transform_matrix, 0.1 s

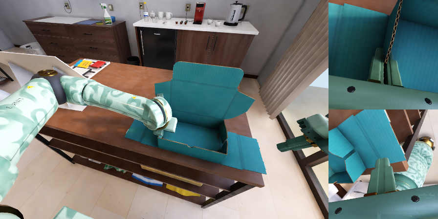R 473 -290 98, 0 46 -89, -25 -86 -45, 0. L 491 108 24, 42 0 -91, 1 -100 0, 3. Base. Head 16 46. Camera 196 22 454, 67 19 -72, 28 -96 0
right matrix: 0.969 -0.245 -0.002 0.473 -0.217 -0.860 0.462 -0.290 -0.115 -0.448 -0.887 0.098; gripper: 0.000
left matrix: 0.906 0.010 0.423 0.491 0.011 -1.000 0.001 0.108 0.423 0.003 -0.906 0.024; gripper: 0.003
base: 0.000 0.000 0.000
head: 0.279 0.800

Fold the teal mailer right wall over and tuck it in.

right matrix: 0.944 -0.329 -0.012 0.478 -0.265 -0.780 0.566 -0.310 -0.195 -0.532 -0.824 0.078
left matrix: 0.907 0.010 0.421 0.491 0.034 -0.998 -0.048 0.108 0.419 0.058 -0.906 0.022; gripper: 0.000
